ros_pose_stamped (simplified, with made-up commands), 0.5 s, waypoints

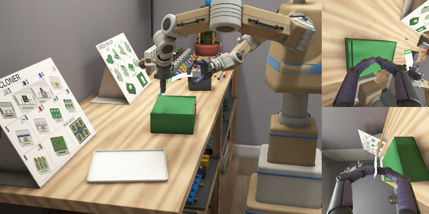R 444 -12 962, 58 81 -10, -10 -5 -99, 0, tips 0 -7 129, 0 5 130. L 492 230 967, 17 -55 -82, 24 -78 58, 0, tips 0 8 145, 0 -5 146. Base. Camera 88 1856 1409, 23 -93 -29, -97 -24 0
right_pose: {position: {x: 0.4440, y: -0.0125, z: 0.9618}, orientation: {x: -0.702, y: 0.244, z: -0.187, w: 0.643}}
right_gripper: {position: 0.0000}
right_thumb: {thumb_x: 0.0000, thumb_y: -0.0072, thumb_z: 0.1293}
right_index: {index_x: 0.0000, index_y: 0.0047, index_z: 0.1301}
left_pose: {position: {x: 0.4922, y: 0.2298, z: 0.9671}, orientation: {x: 0.942, y: 0.143, z: 0.046, w: 0.299}}
left_gripper: {position: 0.0000}
left_thumb: {thumb_x: 0.0000, thumb_y: 0.0081, thumb_z: 0.1453}
left_index: {index_x: 0.0000, index_y: -0.0054, index_z: 0.1460}
base: {forward: 0.0000, left: 0.0000, turn_left: 0.000}

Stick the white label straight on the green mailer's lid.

right_pose: {position: {x: 0.4444, y: 0.1542, z: 0.9617}, orientation: {x: -0.687, y: 0.258, z: -0.193, w: 0.651}}
right_thumb: {thumb_x: 0.0000, thumb_y: 0.0032, thumb_z: 0.1216}
right_index: {index_x: 0.0000, index_y: -0.0128, index_z: 0.1177}
left_pose: {position: {x: 0.4921, y: 0.2305, z: 0.9670}, orientation: {x: 0.942, y: 0.143, z: 0.046, w: 0.300}}
left_gripper: {position: 0.0004}
left_thumb: {thumb_x: 0.0000, thumb_y: 0.0058, thumb_z: 0.1445}
left_index: {index_x: 0.0000, index_y: -0.0021, index_z: 0.1444}
base: {forward: -0.0001, left: 0.0000, turn_left: 0.000}
